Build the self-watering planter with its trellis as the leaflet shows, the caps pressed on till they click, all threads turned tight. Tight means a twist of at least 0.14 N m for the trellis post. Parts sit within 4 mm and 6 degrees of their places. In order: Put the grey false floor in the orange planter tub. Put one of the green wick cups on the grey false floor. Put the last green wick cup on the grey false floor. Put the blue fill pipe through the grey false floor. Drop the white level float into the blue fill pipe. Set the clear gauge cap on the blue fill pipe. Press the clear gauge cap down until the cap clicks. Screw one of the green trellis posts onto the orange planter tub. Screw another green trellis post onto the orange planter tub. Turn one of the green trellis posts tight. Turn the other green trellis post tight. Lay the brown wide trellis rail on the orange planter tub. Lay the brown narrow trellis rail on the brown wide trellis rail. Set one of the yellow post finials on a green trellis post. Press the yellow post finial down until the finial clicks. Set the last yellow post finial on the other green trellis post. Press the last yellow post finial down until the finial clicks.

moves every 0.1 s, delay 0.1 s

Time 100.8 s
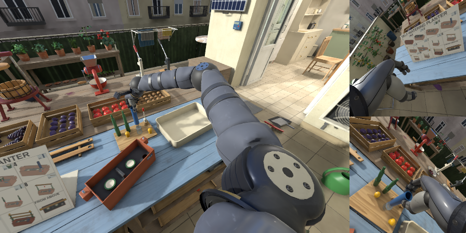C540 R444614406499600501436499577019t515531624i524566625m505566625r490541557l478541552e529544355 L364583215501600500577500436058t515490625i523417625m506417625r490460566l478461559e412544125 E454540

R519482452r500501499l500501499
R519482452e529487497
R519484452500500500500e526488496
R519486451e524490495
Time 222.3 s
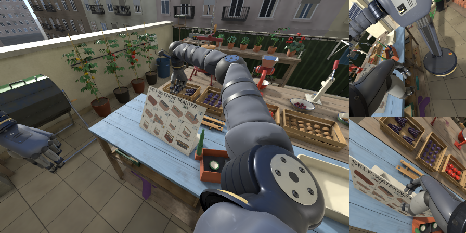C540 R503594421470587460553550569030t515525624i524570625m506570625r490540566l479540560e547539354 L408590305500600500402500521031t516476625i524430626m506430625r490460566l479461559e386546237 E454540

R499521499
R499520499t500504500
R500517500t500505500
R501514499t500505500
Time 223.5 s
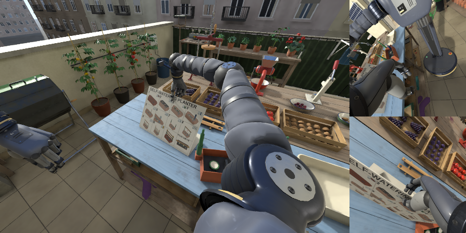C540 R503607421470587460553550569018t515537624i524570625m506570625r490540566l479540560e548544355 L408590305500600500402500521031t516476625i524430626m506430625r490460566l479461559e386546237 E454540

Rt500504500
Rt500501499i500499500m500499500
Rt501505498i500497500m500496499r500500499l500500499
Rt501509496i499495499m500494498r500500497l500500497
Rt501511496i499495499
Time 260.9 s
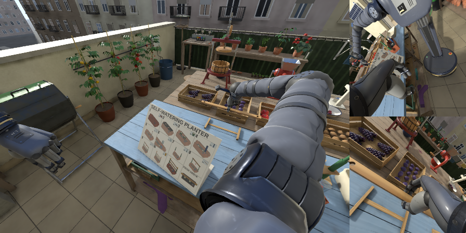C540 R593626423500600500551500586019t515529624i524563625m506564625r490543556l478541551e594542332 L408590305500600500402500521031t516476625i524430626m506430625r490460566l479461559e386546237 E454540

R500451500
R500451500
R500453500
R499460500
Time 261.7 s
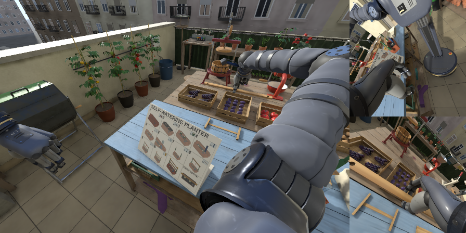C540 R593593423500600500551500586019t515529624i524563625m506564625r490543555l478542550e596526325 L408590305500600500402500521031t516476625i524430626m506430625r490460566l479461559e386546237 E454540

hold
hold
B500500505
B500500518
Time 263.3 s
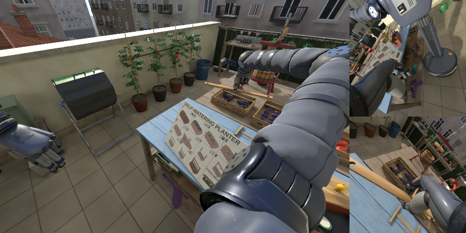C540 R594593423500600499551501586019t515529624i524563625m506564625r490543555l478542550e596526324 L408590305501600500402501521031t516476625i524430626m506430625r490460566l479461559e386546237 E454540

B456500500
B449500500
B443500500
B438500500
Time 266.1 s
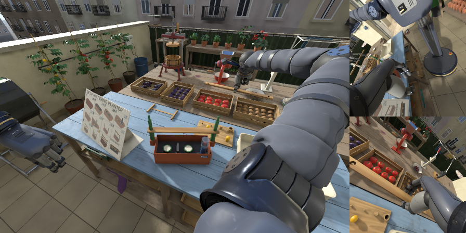C540 R594593423500600499551501586019t515529624i524563625m506563625r490543555l478542550e594526326 L408590305500600500402500521031t516476625i524430626m506430625r490460566l479461559e386546234 E454540

R500499500 B500500449
B500500462
R497499499 B500500476
L498501498 B500500490
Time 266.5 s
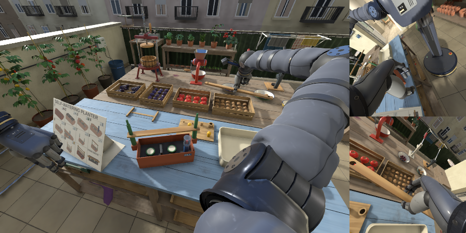C540 R594593423500600499551501586019t515529624i524563625m506563625r490543555l478542550e595526325 L408590305500600500402500521031t516476625i524430626m506430625r490460566l479461559e386546236 E454540

R497499500 L497500498
L498500498
R499499500
hold
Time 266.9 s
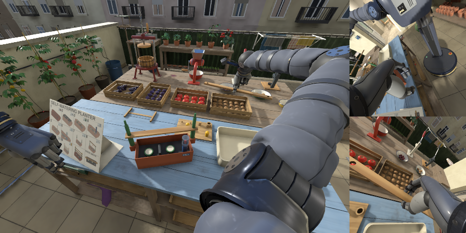C540 R593593423500600499551500586019t515529624i524563625m506563625r490543555l478542550e596526325 L408590305500600500402500521031t516476625i524430626m506430625r490460566l479461559e386546237 E454540

hold
hold
hold
R489499494500498500500
R476498488500496500500
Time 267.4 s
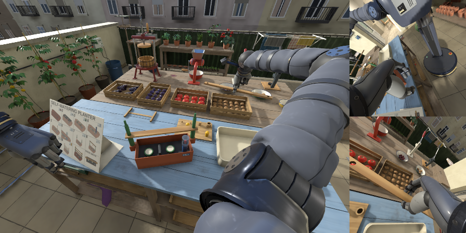C540 R593593423500600499551500586019t515529624i524563625m506563625r490543555l478542550e596526325 L408590305500600500402500521031t516476625i524430626m506430625r490460566l479461559e386546237 E454540

R465496481500494500500
R457495477500492500500
R453496475500492500500
R453496475500492500500
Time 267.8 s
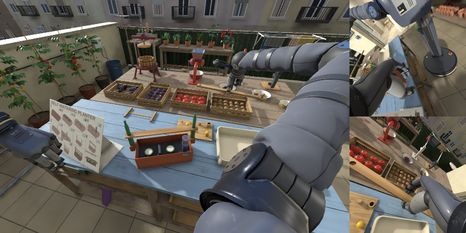C540 R579592416500600500543500590019t515529624i524563625m506563625r490543555l478542550e596520321 L408590305500600500402500521031t516476625i524430626m506430625r490460566l479461559e386546237 E454540

R453497476500492501500e497490497
R453497476500492501500
R453496476500491500500
R453496476499491500500
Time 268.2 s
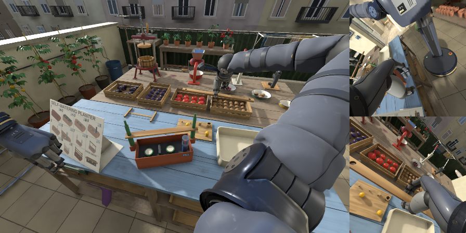C540 R557591406500600500532500595019t515529624i524563625m506563625r490543555l478542550e595516320 L408590305500600500402500521031t516476625i524430626m506430625r490460566l479461559e386546237 E454540

R453497476499492501500
R453497476500492501500e493503509
R453497476500491501500e491503511
R453497475500491501500e489505514
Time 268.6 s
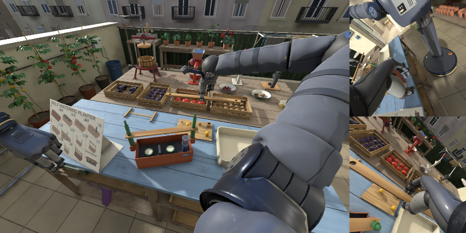C540 R536589396500600500519500598019t515529624i524563625m506563625r490543555l478542550e593517323 L408590305500600500402500521031t516476625i524430626m506430625r490460566l479461559e386546237 E454540

R453496475500492500500e486505517
R453496476500492500500e481499517
R453497477499492501500e475491515
R453496476499492501500e469483513
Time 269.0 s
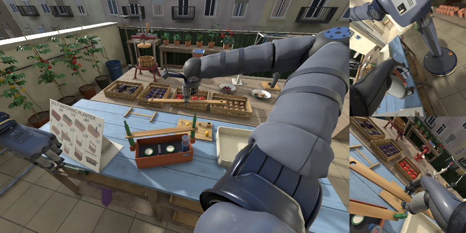C540 R515587385500600501506499600019t515529624i524563625m506563625r490543555l478542550e586518330 L408590305500600500402500521031t516476625i524430626m506430625r490460566l479461559e386546237 E454540

R452497476500491501500e464479511
R454501477500491501500
R464509481500493501500
R475514487500495501500t500514496i499492498m500495498
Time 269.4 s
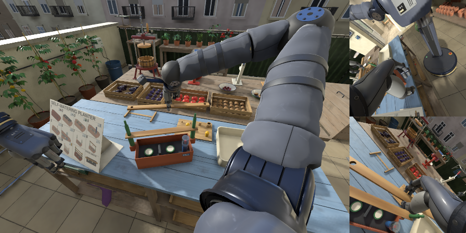C540 R494587375500600500493500600019t515529624i524563625m506563625r490543555l478542550e571510336 L408590305500600500402500521031t516476625i524430626m506430625r490460566l479461559e386546237 E454540

R488515494500497501500
R497512499500498501500
R501508500
R501505500
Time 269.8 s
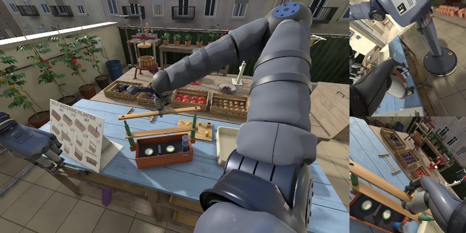C540 R487593372499600500488500599019t514529624i524563625m506564625r490543555l478542550e563509338 L408590305500600500402500521031t516476625i524430626m506430625r490460566l479461559e386546237 E454540

R500502500
hold
Rt503513496
hold
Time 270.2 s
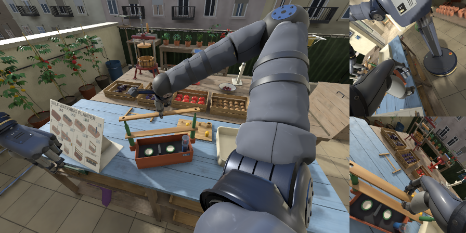C540 R487595372499600500488500599019t514529624i524563625m506564625r490543555l478542550e563510339 L408590305500600500402500521031t516476625i524430626m506430625r490460566l479461559e386546237 E454540

hold
R500504499499503499500
R499507499499504499500
R498505500500503500500
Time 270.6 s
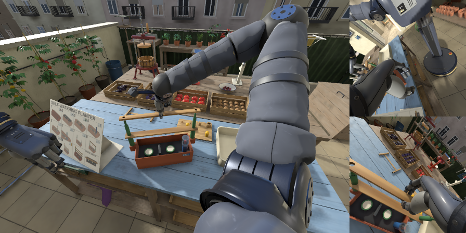C540 R487595372499600499489500599019t515529624i524563626m506564625r490543555l478542550e561509339 L408590305500600500402500521031t516476625i524430626m506430625r490460566l479461559e386546237 E454540

R499501500500501500500
hold
hold
hold
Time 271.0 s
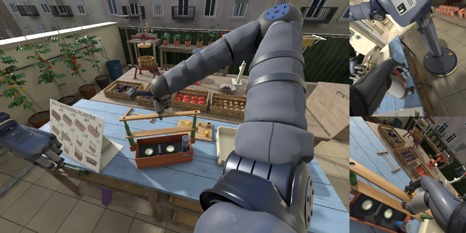C540 R487597371500600499492501600019t515529624i524563626m506564625r490543555l478542550e560509340 L408590305500600500402500521031t516476625i524430626m506430625r490460566l479461559e386546237 E454540

hold
R499500500
hold
R500502499
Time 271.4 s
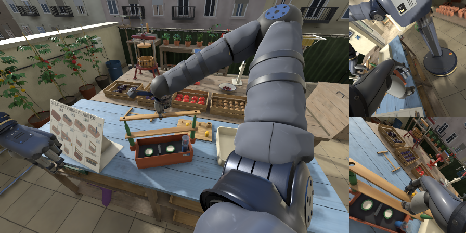C540 R487597372500600499492501600019t515529624i524563626m506564625r490543555l478542550e560509340 L408590305500600500402500521031t516476625i524430626m506430625r490460566l479461559e386546237 E454540

R500505499
R500506500
R500505500
R500505500
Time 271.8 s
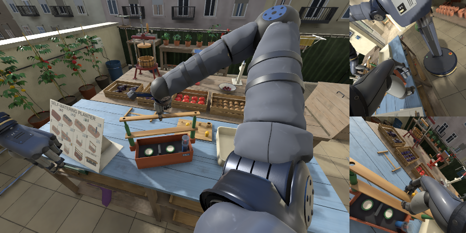C540 R487598372499600499492501600019t515529624i524563625m506563625r490543555l478542550e559510341 L408590305500600500402500521031t516476625i524430626m506430625r490460566l479461559e386546237 E454540

R500505500
hold
hold
R501498500500499500500
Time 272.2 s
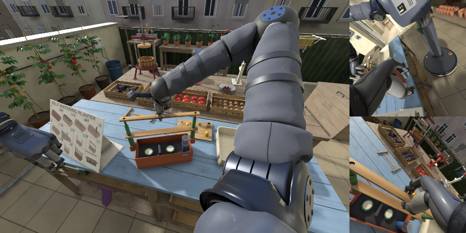C540 R486598372499600500492500600019t515529624i524563625m506563625r490543555l478542550e559510341 L408590305500600500402500521031t516476625i524430626m506430625r490460566l479461559e386546237 E454540

R501492500500498500500
R501487501501497500500t500505499m500497499
R502487500501497501500
R501492499t499502500m500498500
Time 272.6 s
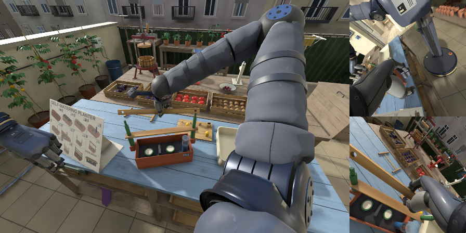C540 R487596372499600500489500599001t517541621i523556624m506558623r490543555l478542550e561509339 L408590305500600500402500521031t516476625i524430626m506430625r490460566l479461559e386546236 E454540

Rt500503500i500499500m500498500
Rt500503499i500498500m500497500
Rt500504499i500497500
Rm500497499
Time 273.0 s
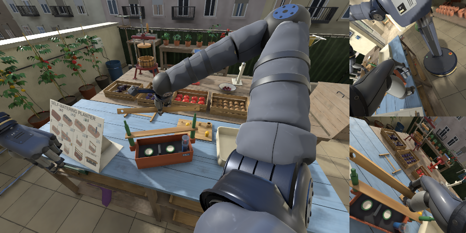C540 R487594372498600500488500599000t517542622i523555624m506557623r490543555l478542550e563509339 L408590305500600500402500521031t516476625i524430626m506430625r490460566l479461559e386546237 E454540

Ri499497499
Rt501503499m500498499
Rt501504499
R500500500499500499500t500503499
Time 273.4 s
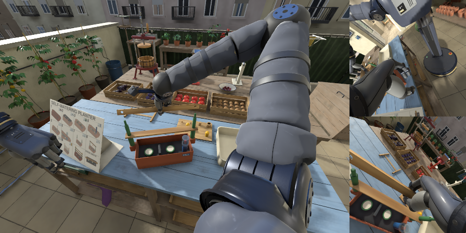C540 R487594372498600500488500599000t516543621i523554624m506554623r490543555l478542550e563509339 L408590305500600500402500521031t516476625i524430626m506430625r490460566l479461559e386546237 E454540

R500501499494501498500t500503499m500499500
R500503498488501496500
R500504497486501495500t500503499i500497499
R499504498486501496500m500498500
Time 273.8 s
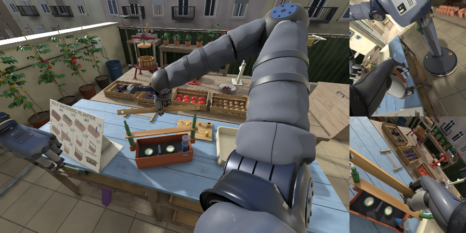C540 R487595371502600491489509599000t516543621i523554624m506554623r490543555l478542550e562509339 L408590305500600500402500521031t516476625i524430626m506430625r490460566l479461559e386546237 E454540

R499503498486501496500
R500503497486501495500t500504499
R500504497486502495500
R500504498487502496500
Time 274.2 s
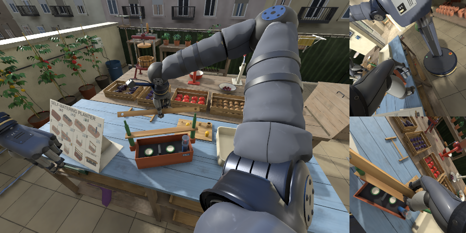C540 R487596369508595469492531595000t516543621i523554624m506553623r490543555l478542550e558510341 L408590305500600500402500521031t516476625i524430626m506430625r490460566l479461559e386546237 E454540

R500502499i499496500m499498499
R500500499498500500500
Rt500504499i499496499
Rt501505498i500496498m500497499
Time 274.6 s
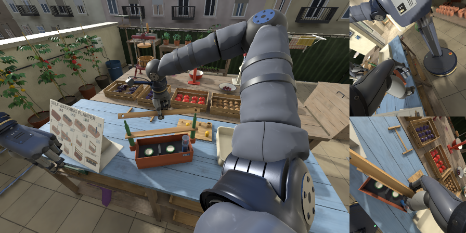C540 R487597368510590458494543590000t516543622i523553625m506553623r490543555l478542550e556512343 L408590305500600500402500521031t516476625i524430626m506430625r490460566l479461559e386546236 E454540

hold
hold
R500502500496500497500
R500503499492500494500
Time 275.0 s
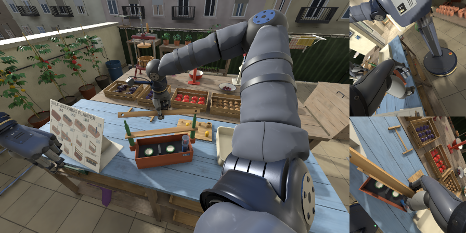C540 R487597368510590458494543590000t516544622i524553624m506552623r490543555l478542550e556512343 L408590305500600500402500521031t516476625i524430626m506430625r490460566l479461559e386546237 E454540

R499503499494500495500
R499501499
hold
hold
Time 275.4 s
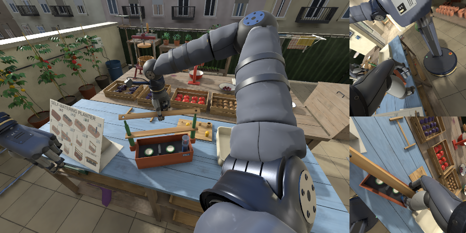C540 R487598367515586451498550586000t516544622i524553624m506552623r490543555l478542550e551512344 L408590305500600500402500521031t516476625i524430626m506430625r490460566l479461559e386546236 E454540

hold
hold
hold
R500501500497499500500
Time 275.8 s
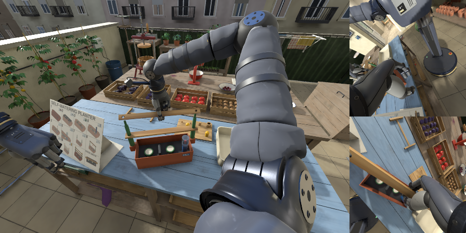C540 R487598367515586451497550587000t516544622i524553624m506552623r490543555l478542550e551512344 L408590305500600500402500521031t516476625i524430626m506430625r490460566l479461559e386546237 E454540

R501503499494498500500
R501505499
R501506500499500499500
hold
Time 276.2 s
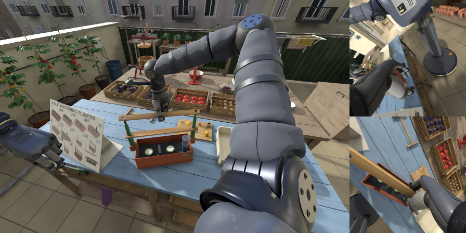C540 R488599367516583447496555584000t516544622i524553624m506552623r490543555l478542550e551514345 L408590305500600500402500521031t516476625i524430626m506430625r490460566l479461559e386546237 E454540

R500500499500500500500
hold
R500500500
hold
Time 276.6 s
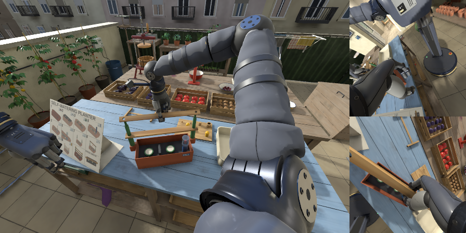C540 R488600367517583447496555584000t516544622i524553624m506552623r490543555l478542550e551514345 L408590305500600500402500521031t516476625i524430626m506430625r490460566l479461559e386546237 E454540

hold
R500501500
R500503499
R500505499
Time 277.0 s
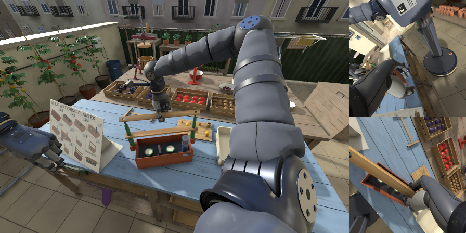C540 R488600367517583446496555584000t516544622i524553624m506552623r490543555l478542550e551514345 L408590305500600500402500521031t516476625i524430626m506430625r490460566l479461559e386546237 E454540

R500506500
R500506500
hold
hold
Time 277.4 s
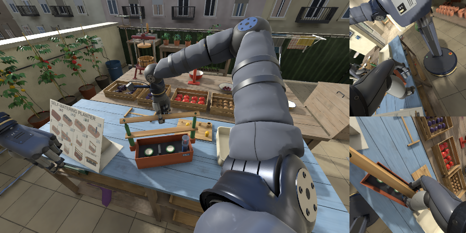C540 R488603367517583446496555584000t516544622i524553624m506552623r490543555l478542550e550515346 L408590305500600500402500521031t516476625i524430626m506430625r490460566l479461559e386546237 E454540

hold
hold
R501503501492500499500
R501507502484500498500
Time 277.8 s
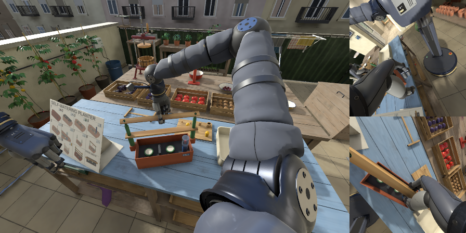C540 R488603367517583447496555584000t516544622i524553624m506552623r490543555l478542550e550515346 L408590305500600500402500521031t516476625i524430626m506430625r490460566l479461559e386546237 E454540

R500509502481500497500
R500511501481500497500
R500511499488500499500
R501507499496500500500
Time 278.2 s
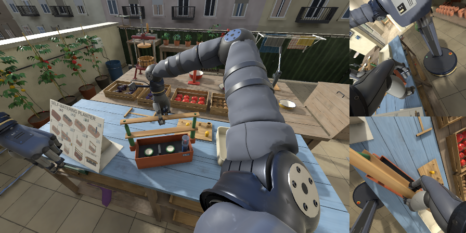C540 R488605367519566427498574567000t516542622i523552624m506551623r490544555l478542550e544522350 L408590305500600500402500521031t516476625i524430626m506430625r490460566l479461559e386546237 E454540

R501502499
hold
hold
R500500500t500505499i499498500m500501500l500500501
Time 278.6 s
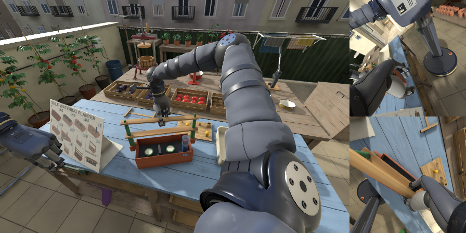C540 R488607367520563425498577564000t516542622i523552624m506551623r490544556l478542550e543524351 L408590305500600500402500521031t516476625i524430626m506430625r490460566l479461559e386546237 E454540

Rt500496501i500507501m500508501r500498503l500500502
R500500500t499481503i501518502m501520503r501496505l501497504
Rt499474502i500522501m500525502r500499506l501498505
Ri500519500m500518501r500499504
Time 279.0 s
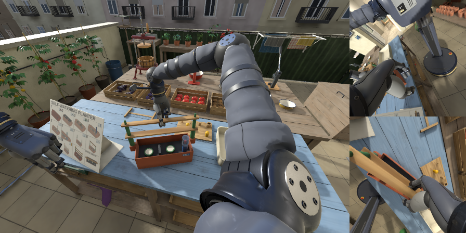C540 R488607367520563425498577564018t515531624i524564626m506565625r490541560l478540554e543524351 L408590305500600500402500521031t516476625i524430626m506430625r490460566l479461559e386546237 E454540

R500500500t500489500l500500502
Rr500500502l500500502
Rr500500502
Rr500500502l501500502
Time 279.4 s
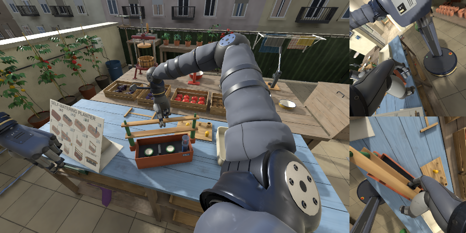C540 R488607367519563425498577564047t515516625i524578625m506578626r490541563l478540557e543524351 L408590305500600500402500521031t516476625i524430626m506430625r490460566l479461559e386546237 E454540

Rr500500502
Rl501500501
R500500500l500500501
hold
R500501501
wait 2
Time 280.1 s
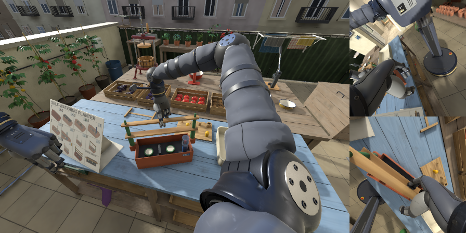C540 R488607367519563425498577564048t515515625i524578625m506578626r490541566l478539559e543524351 L408590305500600500402500521031t516476625i524430626m506430625r490460566l479461559e386546237 E454540

R500501500
hold
hold
R500500501
R500501501
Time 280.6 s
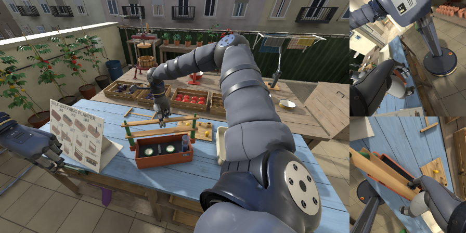C540 R488608368519563425498577564048t515515625i524578625m506578626r490541566l478539559e543524351 L408590305500600500402500521031t516476625i524430626m506430625r490460566l479461559e386546237 E454540

hold
hold
R500500500
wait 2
R498494507
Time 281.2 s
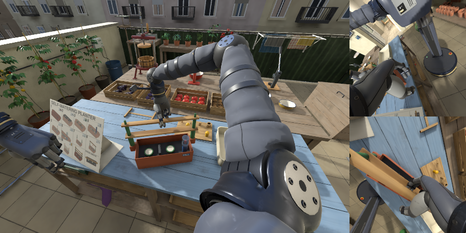C540 R488608368519563425498577564048t515515625i524578625m506578626r490541566l478539559e543525351 L408590305500600500402500521031t516476625i524430626m506430625r490460566l479461559e386546237 E454540

R496488514
R495486517
R495485517501499501500
R495484516507499502500
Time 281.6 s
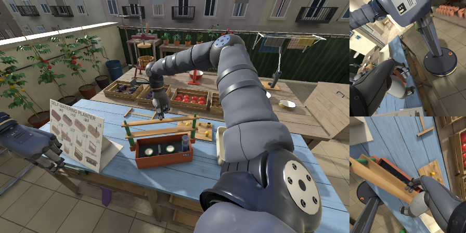C540 R487603374519563425498577564048t515515625i524578625m506578626r490541566l478539559e540524351 L408590305500600500402500521031t516476625i524430626m506430625r490460566l479461559e386546237 E454540

R496484514512500504500
R497485512514499504500
R498488511512499504500
R498493506507500502500
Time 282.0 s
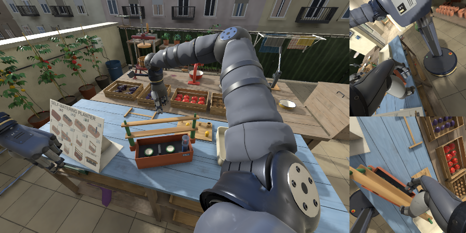C540 R485597381517576437493564576048t515515625i524578625m506578626r490541566l478539559e542520349 L408590305500600500402500521031t516476625i524430626m506430625r490460566l479461559e386546237 E454540

hold
hold
hold
hold
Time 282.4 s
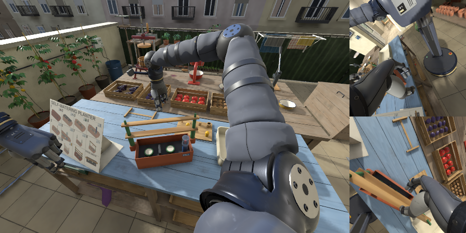C540 R484596382516579440493561579048t515515625i524578625m506578626r490541566l478539559e543518348 L408590305500600500402500521031t516476625i524430626m506430625r490460566l479461559e386546237 E454540

R501500500
R503499502501500500500
R507499504501501500500
R511498505502502499500e506495497
R515498507503502499500e506493496
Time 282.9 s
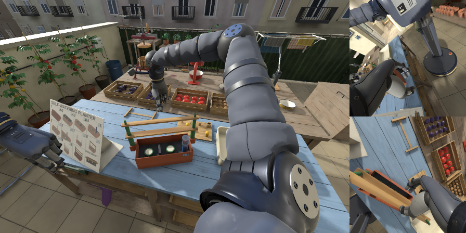C540 R486596383516579441494561579048t515515625i524578625m506578626r490541566l478539559e544518348 L408590305500600500402500521031t516476625i524430626m506430625r490460566l479461559e386546237 E454540

R518497508503502499500e509493496
R521497509503503498500e511494496
R525497510504504498500e513492494
R529497511505504498500e515491493
